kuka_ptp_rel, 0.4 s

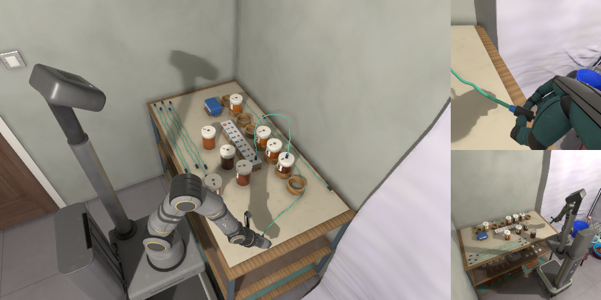R joints 30 18 8 141 -12 -16 55, 426 -93 86, 29 42 -86, 59 -79 -18, 3, tips 15 27 90, 15 48 91, 5 38 52. Torso joints 567. Base. Camera 58 -501 1187, 30 61 -73, 90 -43 0

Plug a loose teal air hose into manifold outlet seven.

PTP_REL {A1 33.57, A2 -0.45, A3 31.46, A4 -0.51, A5 -27.52, A6 9.25, A7 19.72}
GRIP(0.0)
SET_thumb({thumb_x 0.4, thumb_y 1.4, thumb_z -1.0})
SET_index({index_x -0.3, index_y -0.6, index_z -1.0})
